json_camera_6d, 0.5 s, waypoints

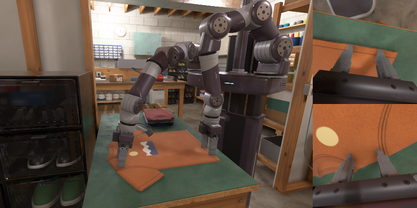R -138 215 651, -22 96 17, 24 23 -94, 53. L 228 198 744, -2 97 23, 24 23 -94, 53. Base. Camera 1178, 2 -97 -23
{"right": {"position": [-0.138, 0.215, 0.651], "rotation": [0.945, 0.167, 0.280, 0.240, 0.226, -0.944], "gripper": 0.053}, "left": {"position": [0.228, 0.198, 0.744], "rotation": [0.971, -0.036, 0.238, 0.240, 0.232, -0.943], "gripper": 0.053}, "base": [0.000, 0.000, 0.000]}

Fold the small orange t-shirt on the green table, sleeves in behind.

{"right": {"position": [-0.139, 0.219, 0.653], "rotation": [0.945, 0.166, 0.281, 0.240, 0.227, -0.944], "gripper": 0.053}, "left": {"position": [0.228, 0.203, 0.745], "rotation": [0.971, -0.037, 0.238, 0.240, 0.232, -0.943], "gripper": 0.053}, "base": [0.000, 0.000, 0.000]}
